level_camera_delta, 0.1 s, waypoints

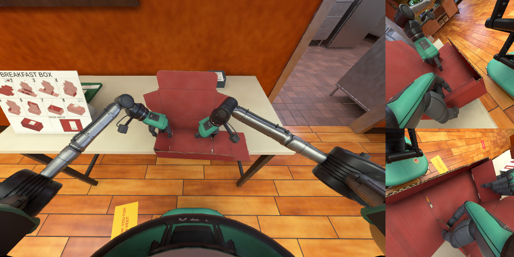R 90 513 365, 33 86 39, -89 42 -18, 29, tips 19 32 123, 18 45 123, -2 106 123, -10 43 56, -22 42 51. L -141 496 346, 1 100 2, -100 1 1, 24, tips 15 -19 124, 15 -75 126, 6 -42 76, -10 -39 66, -21 -39 60. Base. Head 0 48. Camera 1349, 0 79 62, 100 0 0

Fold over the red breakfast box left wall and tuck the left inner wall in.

R506512499498501494484t500528488i503481490m504501501r500499500l501499502 L500500500497499494505t500505500i500495499m500501503r500501504l500500500 B500500500 E502500
